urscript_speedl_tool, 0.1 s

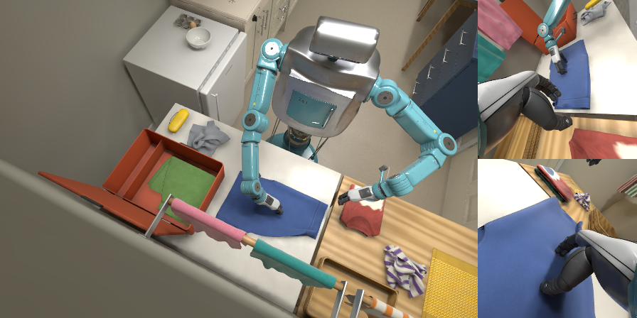R 167 1261 317, 0 100 0, 90 0 -43, 71, tips 15 3 124, 21 88 125, 4 90 125. L 484 1095 307, 0 100 0, 99 0 17, 50, tips 15 -14 124, 21 -80 126, 4 -79 125. Base. Camera 1278, 1 91 41, 100 -2 0

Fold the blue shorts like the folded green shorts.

speedl(in_tool([0.000, 0.000, 0.000, 0.00, 0.00, 0.00]), a=5) # right
rq_move(116) # right
set_thumb([0.000, 0.011, 0.000]) # right
set_index([0.000, -0.013, 0.000]) # right
set_middle([0.000, -0.012, 0.000]) # right
speedl(in_tool([0.000, 0.000, 0.000, 0.00, 0.00, 0.00]), a=5) # left
rq_move(121) # left
set_thumb([0.000, 0.000, 0.000]) # left
set_index([0.000, 0.000, 0.000]) # left
set_middle([0.000, 0.000, 0.000]) # left
set_base([0.000, 0.000, 0.00])
